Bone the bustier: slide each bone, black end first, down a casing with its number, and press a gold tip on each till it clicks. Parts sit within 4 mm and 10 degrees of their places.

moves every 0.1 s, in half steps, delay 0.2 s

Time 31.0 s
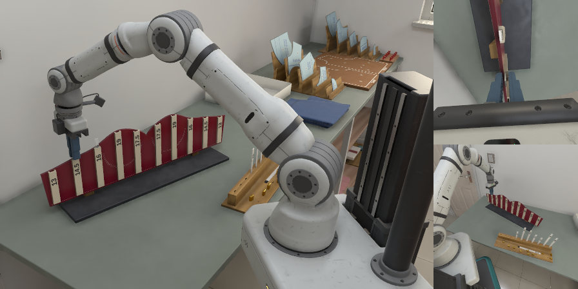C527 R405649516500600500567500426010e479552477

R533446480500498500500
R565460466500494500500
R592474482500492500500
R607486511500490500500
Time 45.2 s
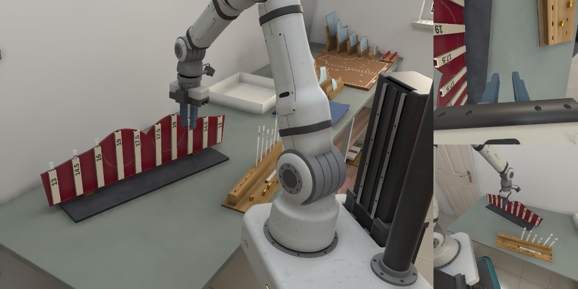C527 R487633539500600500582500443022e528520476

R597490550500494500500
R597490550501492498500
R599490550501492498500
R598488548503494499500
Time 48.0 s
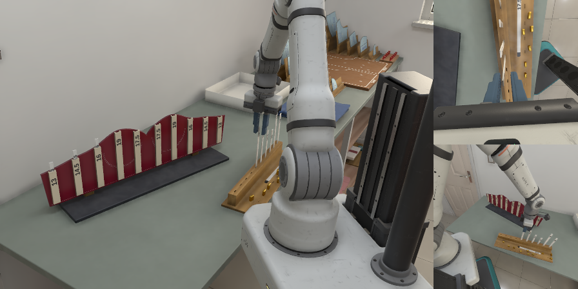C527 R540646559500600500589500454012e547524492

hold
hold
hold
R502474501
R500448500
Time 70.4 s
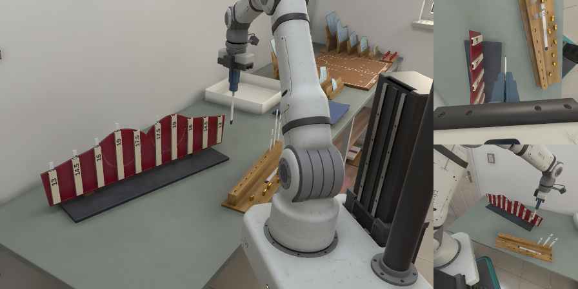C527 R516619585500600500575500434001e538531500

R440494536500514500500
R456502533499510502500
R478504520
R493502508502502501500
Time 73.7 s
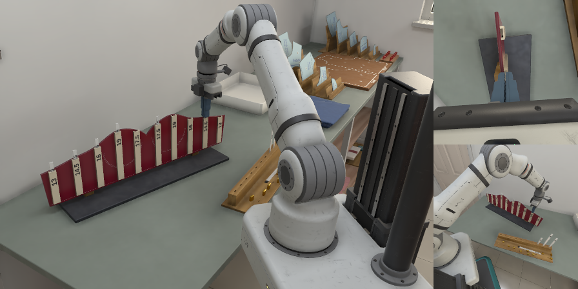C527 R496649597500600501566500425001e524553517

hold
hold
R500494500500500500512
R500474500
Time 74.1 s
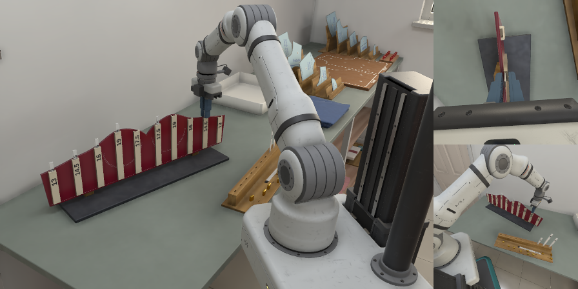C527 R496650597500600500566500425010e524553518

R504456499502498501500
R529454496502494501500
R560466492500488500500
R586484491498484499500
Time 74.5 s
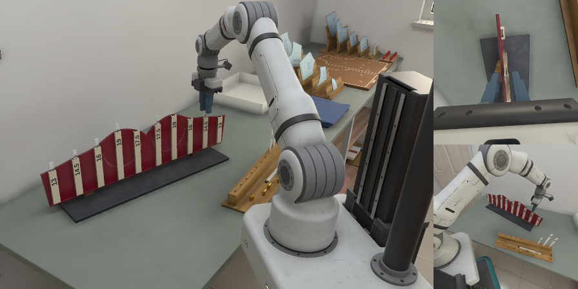C527 R497644597500600501567500426022e525551516

R598496488500482500500
R602502488500480500500
R603504486500480500500
R602504488500480500500
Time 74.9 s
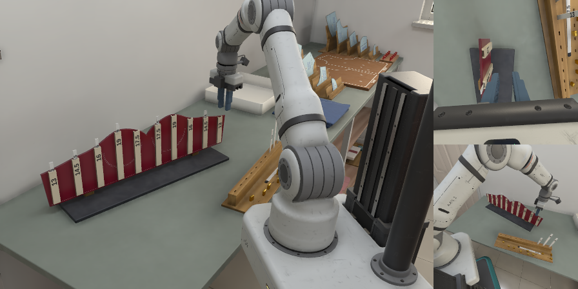C527 R515641595500600500576500435022e533544513

R600504487501480498500
R598504488501482498500
R589504489498484499500
R568502493498486499500
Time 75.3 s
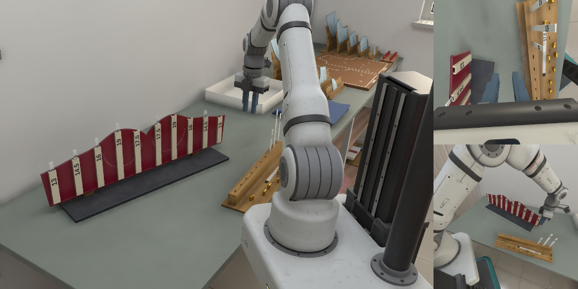C527 R536642592500600501584500447022e544539511

R544502495500490500500
R520502497
hold
R500500500
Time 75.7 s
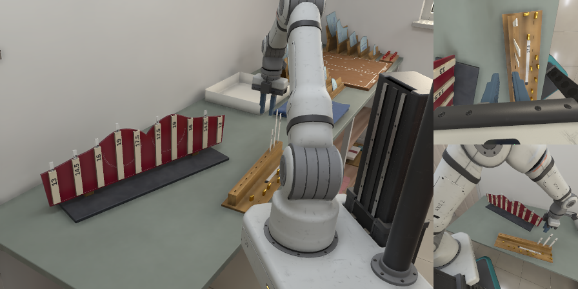C527 R549642590499600500589501454022e551538510

hold
R503502499
R513518492
R524538485
R526548486
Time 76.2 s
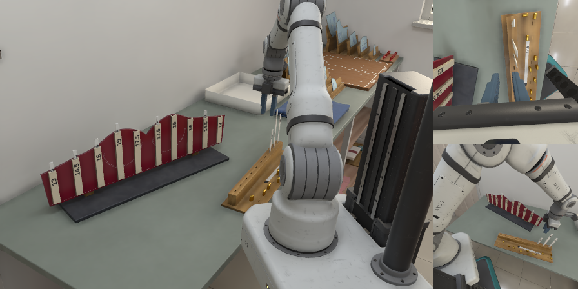C527 R550643590499600500589500454022e551538510

R519548488
R511546493501500498500
R505542498
R500540500
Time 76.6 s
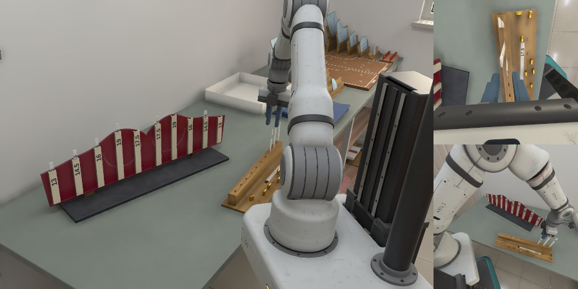C527 R555653587499600500589500454022e553540512

R498534499
R498522499
hold
hold
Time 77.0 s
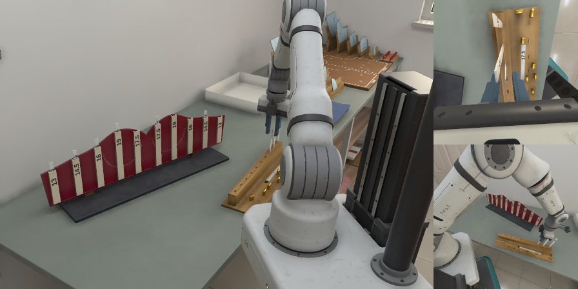C527 R555661587500600500589500454022e553543515

R501498498500500500478
hold
hold
hold
hold
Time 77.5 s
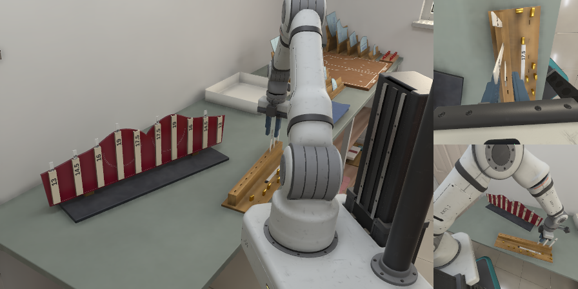C527 R555661587500600500589500454017e553544515

hold
hold
hold
R502476501
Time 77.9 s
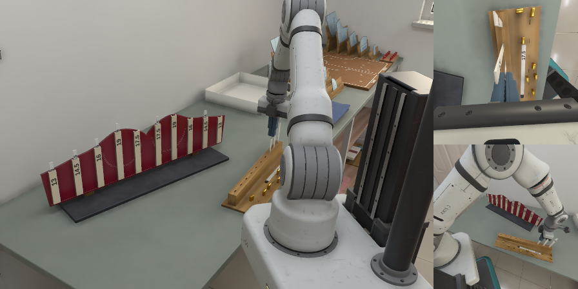C527 R555661587500600500589500454001e553544515

R502452501
R500428500
R496416501
R481412506500504500500
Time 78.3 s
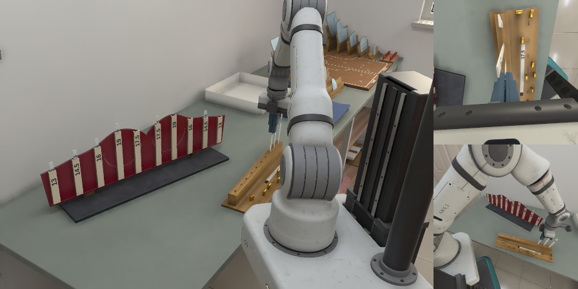C527 R555656587500600500589500454001e553542513

R462420512500510500500
R436436519500514500500
R417450525500518500500
R410456527499520502500
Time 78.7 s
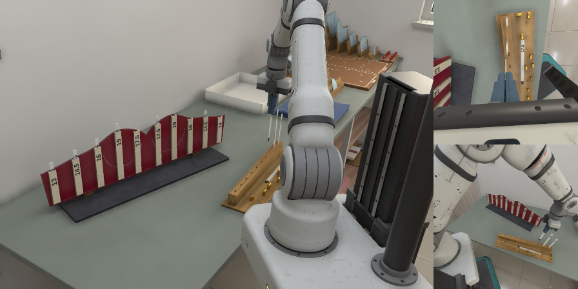C527 R551639588500600500587500451001e552535507

R409458529499520502500
R410462531500522500500
R411466534500522500500
R421476536500520500500
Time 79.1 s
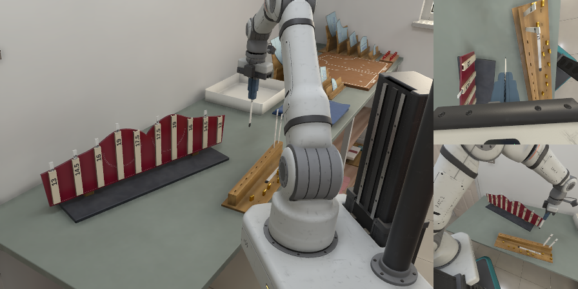C527 R533628594500600500580500439001e544537508

R436488536499516502500
R451498536499512502500
R463504531500510500500
R479504518500506500500
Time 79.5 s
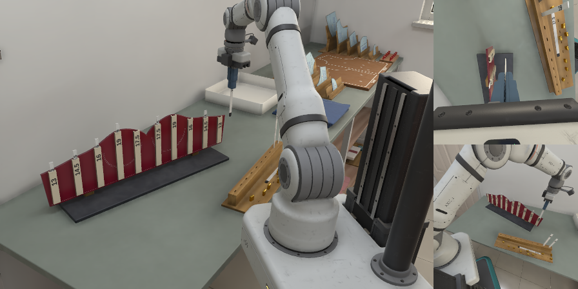C527 R517623601500600500570500428001e536543513

hold
R502498501
hold
R499500502
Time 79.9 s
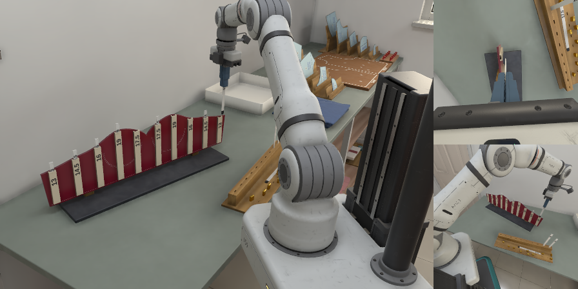C527 R511624606500600500566500425001e533549517

R494504506
R489508513
R486512514
R490514511501500498500
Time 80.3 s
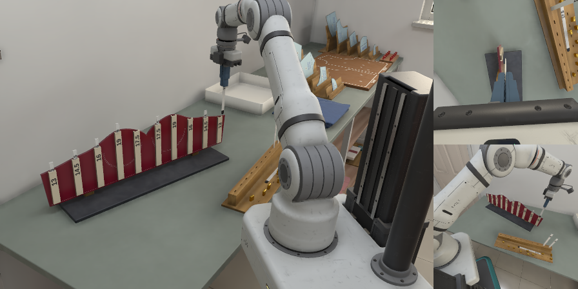C527 R511624606500600500566500425001e533550518

R496514505
R497518501
R500518500
R500516500
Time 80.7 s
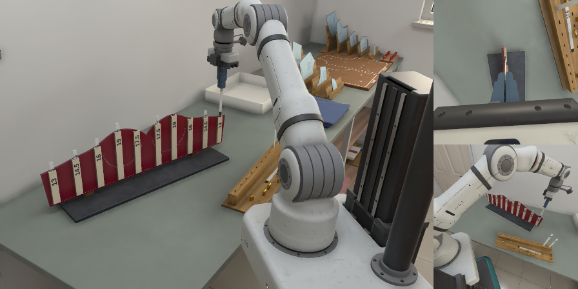C527 R509626608501600500566500425001e531553520

hold
R500506500
R500504500500500500500
hold
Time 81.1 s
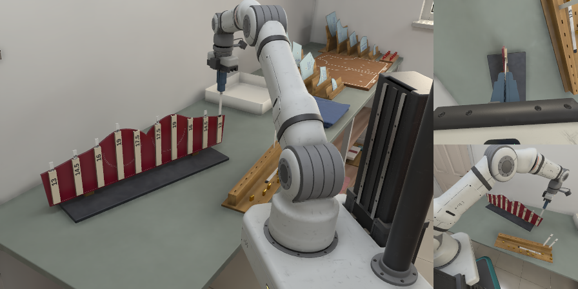C527 R509629609501600500566500425001e531554520

R502506501
R502524501
R500548500
R500576500
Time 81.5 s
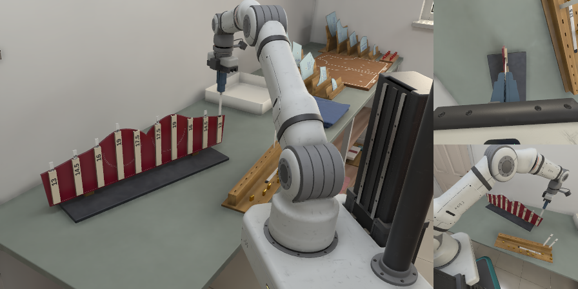C527 R509630609500600501566500425001e531554520

R500592500
R500586500
R500568500
R500548500
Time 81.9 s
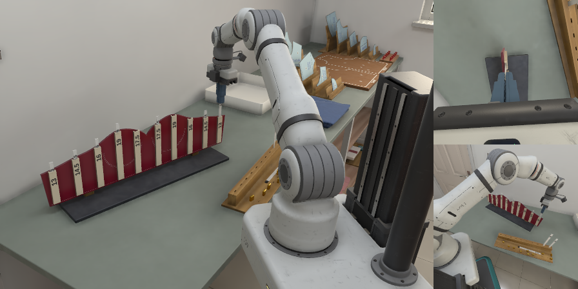C527 R509643609500600501566500425001e531557523

R500534500
R500520500
hold
hold
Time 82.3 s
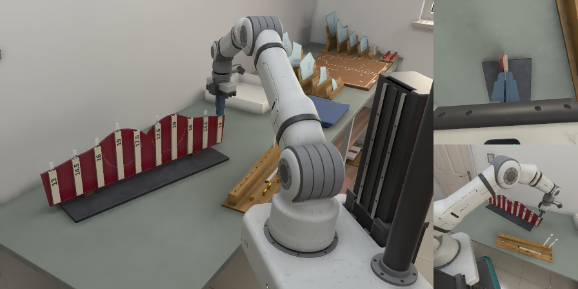C527 R509653609500600501566500425001e530561525

R501506498500500500510
R500504500500500500509
R500502500
hold
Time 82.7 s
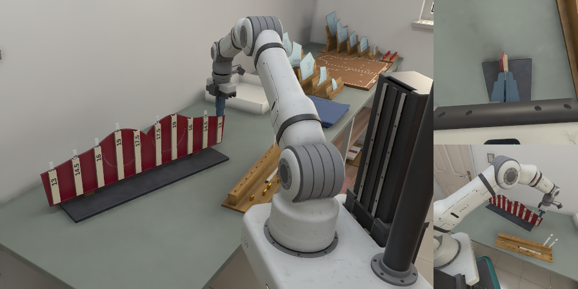C527 R509653609500600501566500425001e530561525

R500498500
R500494500500500500512
R500472500
R505448498
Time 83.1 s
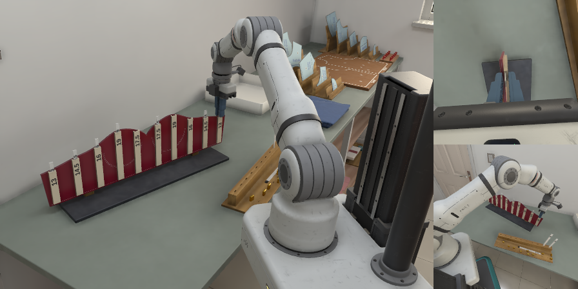C527 R509653609500600501566500425010e530561525

R532440493500492500500
R566444488500484500500
R592452482500480500500
R601458479500478500500
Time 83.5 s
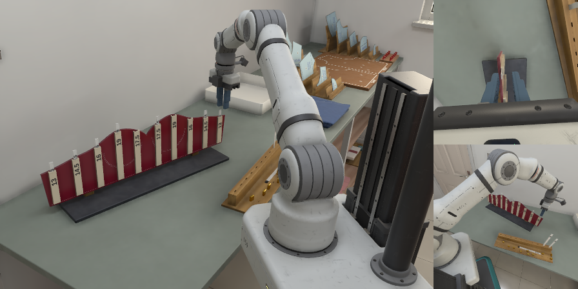C527 R513643608500600501569500428022e532557522

R603462480498476499500
R603462480498476499500
R603462480500476500500
R597464479500478500500
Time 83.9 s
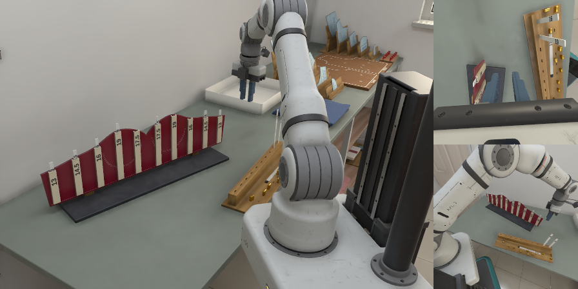C527 R535634603500600500580500440022e542546517

R574474484500482500500
R548484492498488499500
R523492495
hold
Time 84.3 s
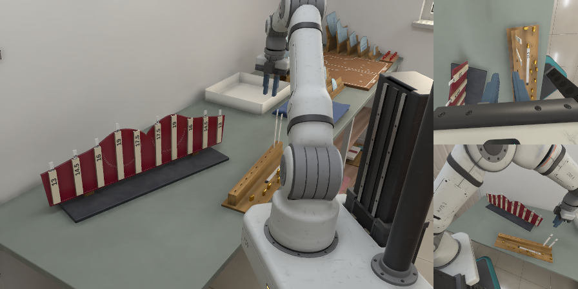C527 R552628599499600500588501453022e552540512

R500500500501500498500
R500500500
hold
R503502499
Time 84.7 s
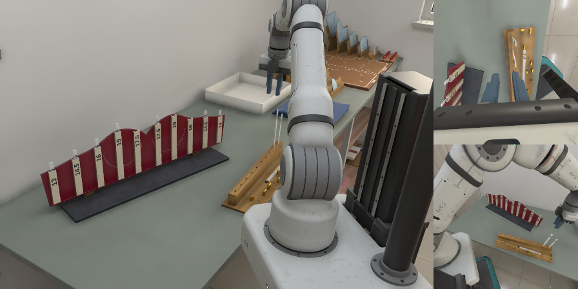C527 R554627599500600500589500454022e553540511

R513520492
R526538486
R529546485
R521548488
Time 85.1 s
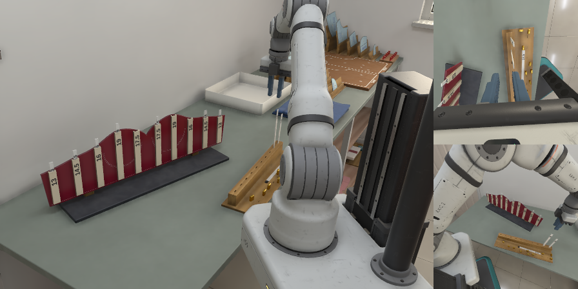C527 R556630598500600500589500454022e553540511

R511546493
R503544497
R501540498
R500534500
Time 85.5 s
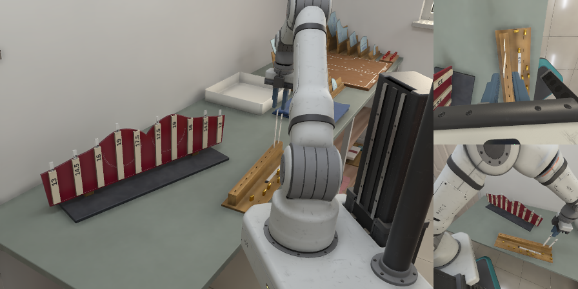C527 R560640596500600500589500454022e556541513

R500522500
R500508500
hold
R500498500500500500478
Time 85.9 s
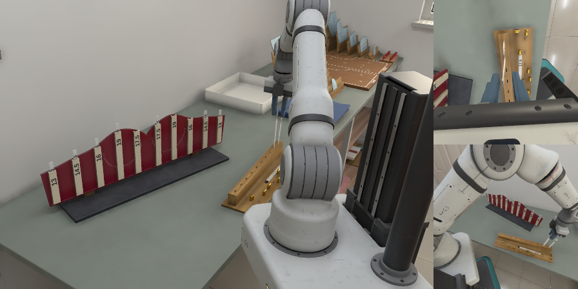C527 R560646596500600500589500454022e556543515

hold
hold
hold
hold
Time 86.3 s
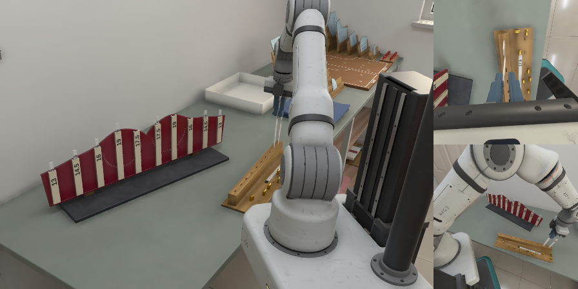C527 R560646596500600500589500454005e556543515

hold
R500472500
R500442500
R498416499
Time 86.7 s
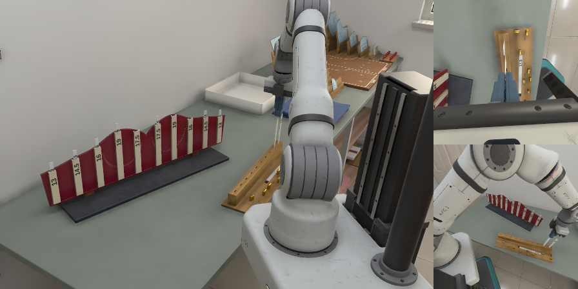C527 R560646596500600500589500454001e556543515

R491406497500502500500
R467410486500504500500
R437424473500508500500
R413442464500510500500
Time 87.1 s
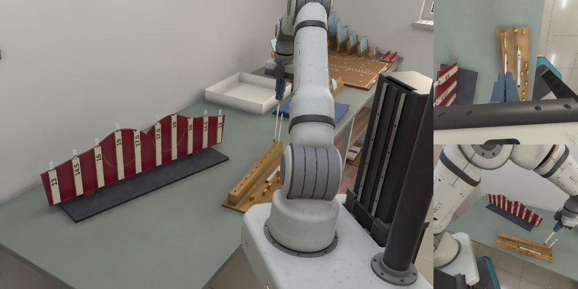C527 R559628596500600500588500453001e555538510

R402454460500510500500
R400458460499512502500
R398458459497512501500
R398460459498512499500
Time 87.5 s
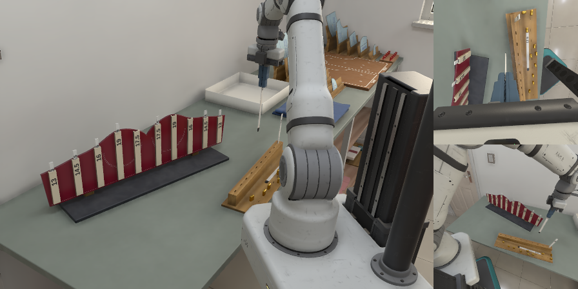C527 R540616588500600501585500447001e548530501

R398460459500512500500
R399458457499512502500
R400458458499512502500
R398460459499510502500
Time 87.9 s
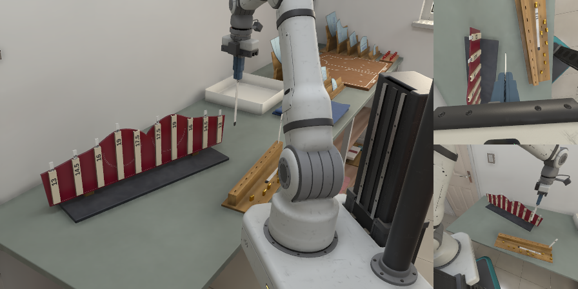C527 R519607579500600500580500439001e540526493

R398460459500510500500
R398460459500512500500
R398462465499512502500
R401470479497512501500
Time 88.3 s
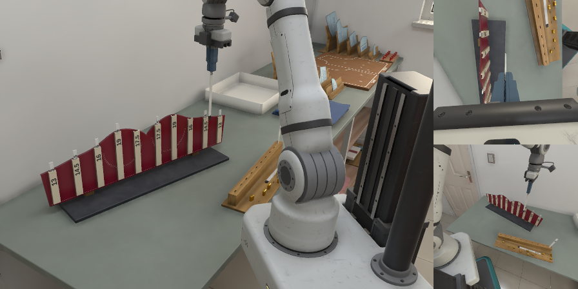C527 R497598571501600501574500433001e533524487

R410480497497512501500
R429494515500510500500
R449502524500506500500
R474502518
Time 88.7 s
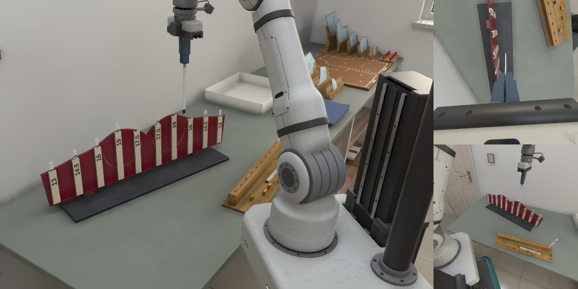C527 R477593568500600500568500427001e525526488

R491502507499502502500
hold
hold
R494506511
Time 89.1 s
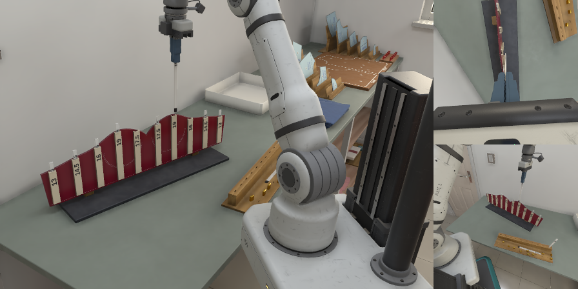C527 R472593571500600500566500425001e520531492

R489512519
R489518517
R495522509
R499520502
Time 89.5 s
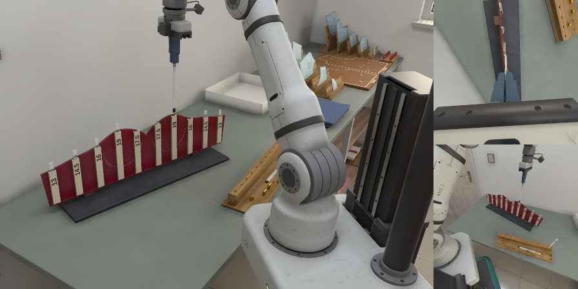C527 R471595573500600500566500425001e519532494

R500520500
R500514500
hold
hold
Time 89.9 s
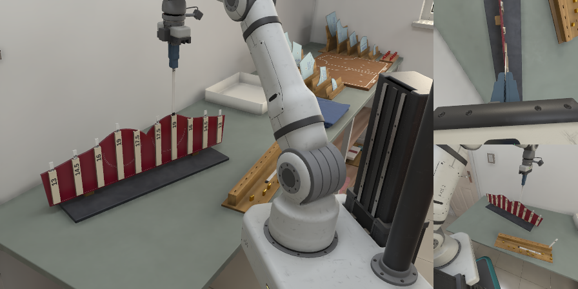C527 R470599574500600500566500425001e518533495

hold
R500526500
R500554500
R500586500
R500606500
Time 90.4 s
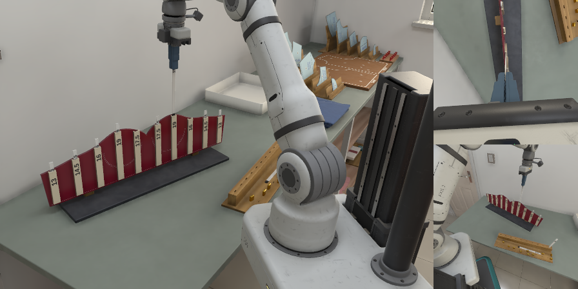C527 R470601574500600500566500425001e518533495

R500616500
R500616500
R501602498
R501582498
